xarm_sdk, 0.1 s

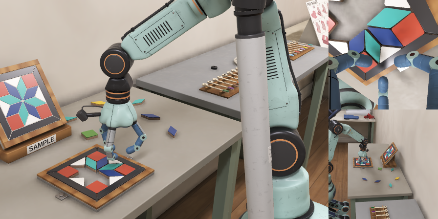R 313 183 41, -5 3 -100, 34 -94 -4, 39, tips 0 -28 133, 24 14 133, -24 14 133. Base. Camera -327 895 597, 53 -75 -40, -80 -59 5
arm.set_servo_cartesian([313.2, 182.6, 41.3, -177.5, 1.9, 19.9])
arm.set_gripper_position(234)
arm.move_thumb(0.0, -27.9, 133.1)
arm.move_index(23.9, 13.8, 132.7)
arm.move_middle(-23.5, 13.6, 132.5)
base.move(0.0, 0.0, 0.0)

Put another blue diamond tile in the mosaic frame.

arm.set_servo_cartesian([336.8, 128.8, 41.3, -178.0, 1.4, 19.9])
arm.set_gripper_position(235)
arm.move_index(23.3, 13.7, 132.7)
arm.move_middle(-23.6, 13.6, 132.5)
base.move(0.1, 0.0, 0.0)
